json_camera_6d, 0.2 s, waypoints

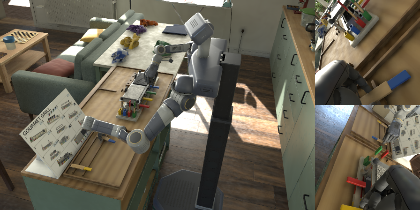R -35 -134 1912, -2 82 58, -51 49 -71, 0, tips 21 44 80, 18 45 123, 6 43 75, -10 40 66, -23 39 59. L -324 185 1671, -14 74 66, -35 59 -73, 8, tips 15 -31 124, 16 -63 125, 6 -44 68, -10 -40 60, -21 -39 55. Base. Camera 1154, 3 -82 -58
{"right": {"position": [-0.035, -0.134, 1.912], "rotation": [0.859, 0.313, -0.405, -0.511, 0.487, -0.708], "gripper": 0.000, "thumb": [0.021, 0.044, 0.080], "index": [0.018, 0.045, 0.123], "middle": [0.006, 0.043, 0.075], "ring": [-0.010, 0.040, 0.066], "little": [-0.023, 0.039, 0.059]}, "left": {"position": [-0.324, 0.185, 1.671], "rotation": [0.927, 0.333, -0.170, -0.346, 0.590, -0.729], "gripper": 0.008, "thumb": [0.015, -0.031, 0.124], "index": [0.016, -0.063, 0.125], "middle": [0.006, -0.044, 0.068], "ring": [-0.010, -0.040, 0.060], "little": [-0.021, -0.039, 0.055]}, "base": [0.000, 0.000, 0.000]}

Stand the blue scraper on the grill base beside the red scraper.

{"right": {"position": [-0.034, -0.134, 1.912], "rotation": [0.859, 0.313, -0.405, -0.511, 0.487, -0.708], "gripper": 0.000, "thumb": [0.022, 0.044, 0.080], "index": [0.017, 0.048, 0.124], "middle": [0.006, 0.043, 0.075], "ring": [-0.010, 0.040, 0.067], "little": [-0.023, 0.039, 0.059]}, "left": {"position": [-0.328, 0.174, 1.662], "rotation": [0.937, 0.304, -0.172, -0.328, 0.597, -0.732], "gripper": 0.000, "thumb": [0.016, -0.041, 0.122], "index": [0.017, -0.053, 0.122], "middle": [0.006, -0.044, 0.065], "ring": [-0.010, -0.041, 0.057], "little": [-0.021, -0.039, 0.053]}, "base": [0.000, 0.000, 0.000]}
